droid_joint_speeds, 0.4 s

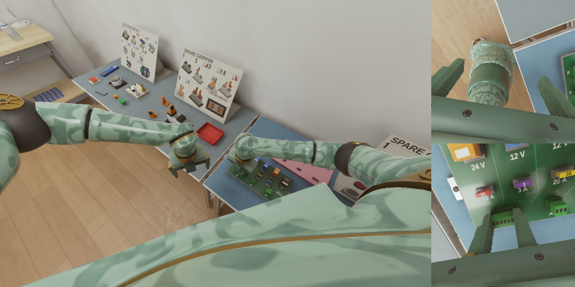R joints 31 41 -69 100 71 -91 138, 335 -213 46, 0 0 -100, -82 -57 0, 29. L joints 86 4 -121 95 -118 70 -105, 348 -8 156, 0 0 -100, 0 -100 0, 110. Torso joints 554. Base. Camera 86 -21 700, 54 -17 -83, -30 -96 0

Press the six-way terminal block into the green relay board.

[0.00, 0.01, 0.00, 0.01, 0.01, -0.01, 0.01, 0.63, 0.00, 0.00, 0.00, 0.00, 0.00, 0.00, 0.00, 0.00, 0.001, 0.000, 0.000, 0.000]
